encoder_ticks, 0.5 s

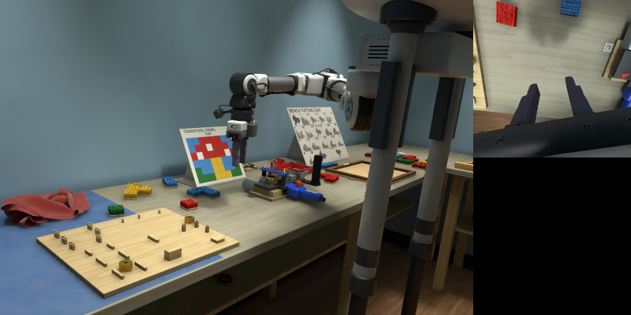R joints 44 98 -86 133 -81 88 63, 562 136 152, -1 -1 -100, 44 -90 0, 40. Torso joints 615. Base. Camera -254 925 397, 71 -68 -20, -68 -73 7
2547,3163,1066,3557,1123,3045,2765,40,615,0,0,2048

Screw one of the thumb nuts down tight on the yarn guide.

2298,3141,1010,3471,1073,3023,2780,40,616,0,0,2048
